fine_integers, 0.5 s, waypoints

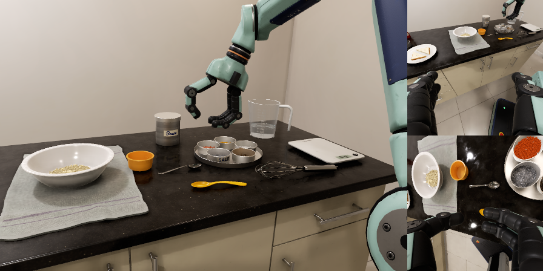R 481 -607 174, 37 20 -91, -68 -61 -41, 34, tips 0 -33 159, 15 24 160, -15 24 160. L 494 83 227, 30 -76 -58, -91 -40 6, 152, tips 0 92 177, 15 -91 178, -15 -91 178. Camera 214 133 388, 33 -89 -31, -94 -35 3
48093,-60668,17398,-25163,11590,-3629,3417,0,-3263,15878,1517,2404,16026,-1517,2403,16025,49361,8297,22651,20226,-12780,9942,15230,0,9206,17655,1517,-9065,17799,-1517,-9065,17799

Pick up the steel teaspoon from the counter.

50455,-61182,15601,-23432,16477,-2066,2263,0,-2390,15693,1517,1909,15864,-1517,1910,15864,49365,8296,22655,20222,-12781,9938,15230,0,9206,17655,1517,-9065,17799,-1517,-9065,17799
